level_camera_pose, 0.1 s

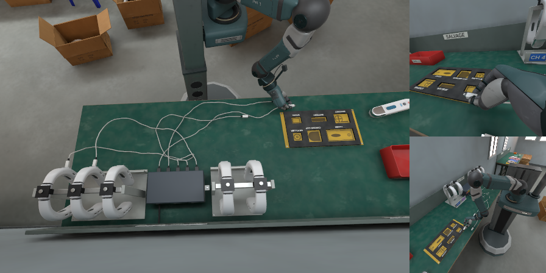R 386 931 484, 74 67 -2, -2 0 -100, 2, tips 16 34 125, 16 57 126, 7 45 63. Base. Camera 989, -3 94 33, 100 3 0
R596733371574567498498500400002t500500500i500500500m500500500 B500500500

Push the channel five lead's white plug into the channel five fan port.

R587731365573567490487499401000t500510497i502488496m500499500
